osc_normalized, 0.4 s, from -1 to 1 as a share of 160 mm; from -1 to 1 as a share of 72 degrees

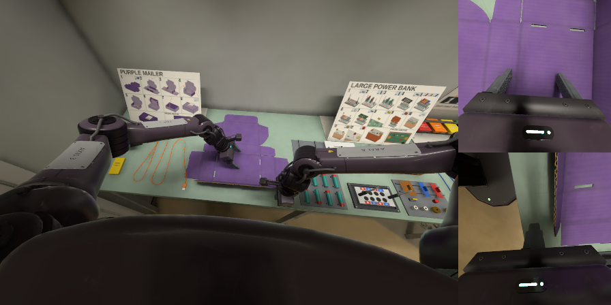R 317 -181 40, 0 0 -100, 100 0 0, 0. L 502 1 18, 1 -54 -84, -100 -1 0, 89. Base. Head 6 58. Camera 121 7 697, 52 5 -85, 10 -100 0

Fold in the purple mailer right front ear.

[0.158, -0.001, -0.039, 0.000, 0.000, 0.000, 1.00, 0.000, 0.000, 0.000, 0.000, 0.000, 0.000, -0.64, 0.000, 0.000, 0.000, 0.000, 0.000]
